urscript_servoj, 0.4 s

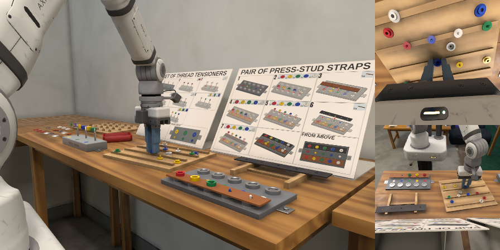R joints -34 35 97 0 48 30, 525 310 31, 0 0 -100, 6 -100 0, 18. Torso joints 400. Camera 65 -409 212, 63 77 -13, 77 -64 -2
servoj([-0.5876, 0.6104, 1.6994, 0.0028, 0.8343, 0.5254])
rq_move(214)
set_torso([0.400])

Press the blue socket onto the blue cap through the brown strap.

servoj([-0.5500, 0.5188, 1.7498, 0.0029, 0.8750, 0.4879])
rq_move(255)
